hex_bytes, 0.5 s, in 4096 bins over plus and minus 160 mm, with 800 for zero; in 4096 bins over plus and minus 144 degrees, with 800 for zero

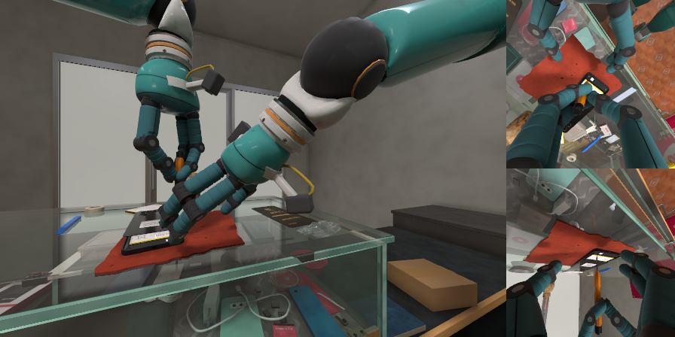R -67 66 240, -64 69 34, -47 0 -88, 85, tips 0 -51 145, 12 51 147, -12 51 147. L -116 6 244, 0 100 3, -40 3 -92, 0, tips 0 2 143, 12 -6 145, -12 -4 145. Base. Head -22 0. Camera 113, 0 0 100, 100 0 0

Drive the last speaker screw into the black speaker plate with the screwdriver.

8008008008008008005348008008008008008008008008008397CD7FF7EE7E94E1FFF800800800800800800800800800800800800800800
